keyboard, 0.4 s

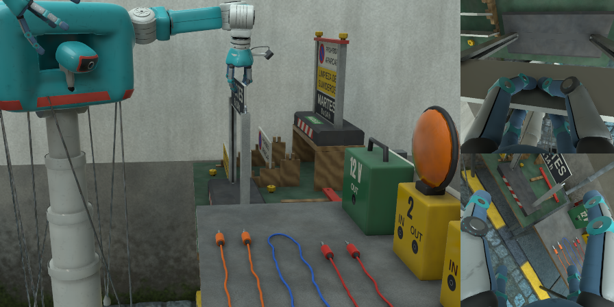R -405 4 1217, 69 61 39, 48 3 -88, 126, tips 0 -73 123, 72 0 123, 0 72 123, -72 0 123. L 24 194 1527, -4 98 17, 77 14 -62, 7, tips 0 10 122, 10 0 122, 0 -10 122, -10 0 122. Base. Camera 1300, 0 25 97, 100 0 0

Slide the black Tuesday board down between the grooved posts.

L> d1 f53 x7
